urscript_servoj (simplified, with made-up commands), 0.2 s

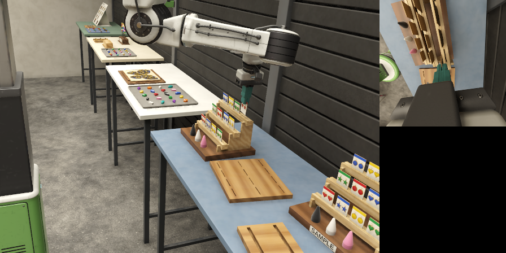R joints 37 85 -102 122 80 -76 -2, 766 151 227, 0 11 -99, 100 -2 -1, 1. Torso joints 590. Base. Camera 50 -1043 671, 35 86 -38, 93 -36 5
servoj([0.6452, 1.4867, -1.7867, 2.1375, 1.3936, -1.3225, -0.0414])
rq_move(253)
set_torso([0.590])
set_base([0.000, 0.000, 0.0000])

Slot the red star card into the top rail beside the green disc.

servoj([0.6207, 1.4723, -1.7923, 2.0932, 1.3859, -1.3056, -0.0626])
rq_move(255)
set_base([0.000, 0.000, 0.0002])
